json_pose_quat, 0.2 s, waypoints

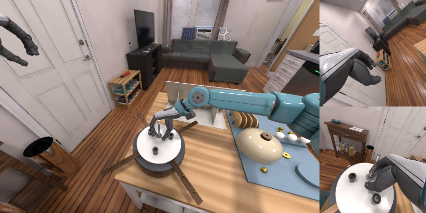R 446 3 170, -39 20 -90, 48 88 -1, 30, tips 15 24 124, 21 69 125, 4 69 126. L 507 387 463, 34 1 -94, -94 -5 -34, 33, tips 15 -23 124, 21 -71 125, 4 -71 125. Base. Head 0 39. Camera 174 0 544, 78 0 -63, 0 -100 0
{"right": {"position": [0.446, 0.003, 0.170], "rotation": [0.217, -0.241, -0.944, -0.052], "gripper": 0.030, "thumb": [0.015, 0.024, 0.124], "index": [0.021, 0.069, 0.125], "middle": [0.004, 0.069, 0.126]}, "left": {"position": [0.507, 0.387, 0.463], "rotation": [0.124, -0.715, 0.678, -0.122], "gripper": 0.033, "thumb": [0.015, -0.023, 0.124], "index": [0.021, -0.071, 0.125], "middle": [0.004, -0.071, 0.125]}, "base": [0.000, 0.000, 0.000], "head": [0.000, 0.681]}

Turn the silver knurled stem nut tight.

{"right": {"position": [0.444, 0.003, 0.170], "rotation": [0.219, 0.154, -0.963, 0.033], "thumb": [0.014, 0.023, 0.124], "index": [0.022, 0.069, 0.125], "middle": [0.004, 0.070, 0.126]}, "left": {"position": [0.507, 0.387, 0.464], "rotation": [0.123, -0.712, 0.681, -0.121], "thumb": [0.015, -0.022, 0.125], "middle": [0.003, -0.070, 0.125]}, "head": [-0.013, 0.696]}
